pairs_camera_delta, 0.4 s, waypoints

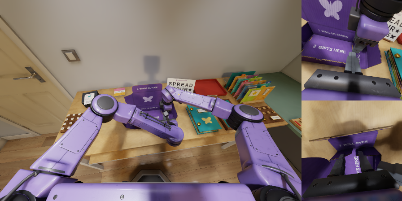R 103 78 749, -1 58 82, 14 81 -57, 42. L 95 118 680, -8 -25 96, 99 -14 5, 0. Base. Head 0 50. Camera 1500, 0 -64 -77

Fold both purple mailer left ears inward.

R: position x=+1 y=+5 z=+5 rotation rx=-0.5 ry=+0.1 rz=-0.3 grip=+1 | L: position x=-92 y=-15 z=-13 rotation rx=-13.9 ry=+0.5 rz=-0.2 grip=+1 | base forward=+0 left=+0 turn_left=+0.0 | head pan=-0.1 tilt=+0.0
